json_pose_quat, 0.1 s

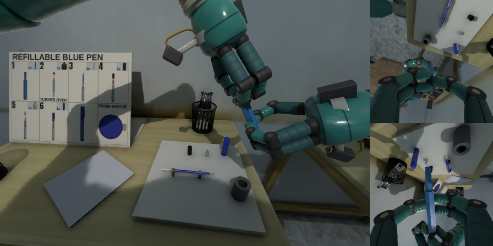R 422 -89 154, 38 80 -47, -93 34 -16, 9, tips 0 -15 130, 12 11 129, -12 11 130. L 423 -68 209, -4 -49 -87, 96 23 -17, 3, tips 0 11 129, 12 -9 130, -12 -9 130. Base. Head 6 32. Camera 197 9 296, 85 9 -52, 10 -99 0
{"right": {"position": [0.422, -0.089, 0.154], "rotation": [0.457, -0.526, 0.679, 0.233], "gripper": 0.009, "thumb": [0.000, -0.015, 0.130], "index": [0.012, 0.011, 0.129], "middle": [-0.012, 0.011, 0.130]}, "left": {"position": [0.423, -0.068, 0.209], "rotation": [0.136, 0.583, 0.772, -0.215], "gripper": 0.003, "thumb": [0.000, 0.011, 0.129], "index": [0.012, -0.009, 0.130], "middle": [-0.012, -0.009, 0.130]}, "base": [0.000, 0.000, 0.000], "head": [0.101, 0.550]}

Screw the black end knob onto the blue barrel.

{"right": {"gripper": 0.000, "thumb": [0.000, -0.006, 0.125], "index": [0.012, 0.004, 0.125], "middle": [-0.012, 0.005, 0.127]}, "left": {"position": [0.423, -0.069, 0.210], "rotation": [0.187, 0.763, 0.594, -0.174], "gripper": 0.000, "thumb": [0.000, 0.008, 0.127], "index": [0.012, -0.008, 0.129], "middle": [-0.012, -0.006, 0.129]}}
